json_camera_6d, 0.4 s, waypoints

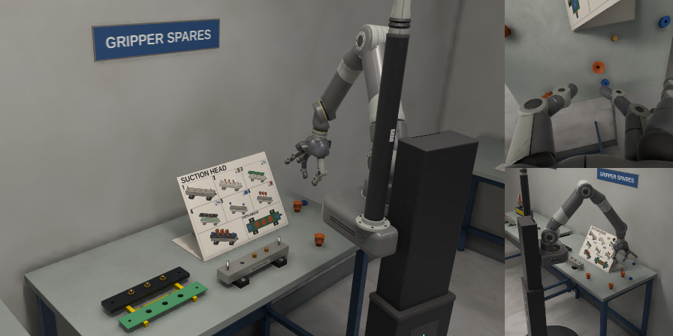R 230 35 2039, -14 90 41, -50 -42 76, 39, tips 0 -33 176, 30 125 157, 0 30 178, -30 125 157. Base. Camera 1799, 3 -93 -37
{"arm": {"position": [0.230, 0.035, 2.039], "rotation": [-0.855, 0.093, -0.511, -0.498, -0.422, 0.757], "gripper": 0.039, "thumb": [0.000, -0.033, 0.176], "index": [0.030, 0.125, 0.157], "middle": [0.000, 0.030, 0.178], "ring": [-0.030, 0.125, 0.157]}, "base": [0.000, 0.000, 0.000]}

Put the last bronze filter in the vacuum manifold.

{"arm": {"position": [0.170, 0.054, 2.071], "rotation": [-0.481, 0.184, -0.857, -0.857, -0.306, 0.415], "gripper": 0.040, "thumb": [0.000, -0.033, 0.176], "index": [0.030, 0.124, 0.158], "middle": [0.000, 0.030, 0.178], "ring": [-0.030, 0.124, 0.158]}, "base": [0.000, 0.000, 0.000]}
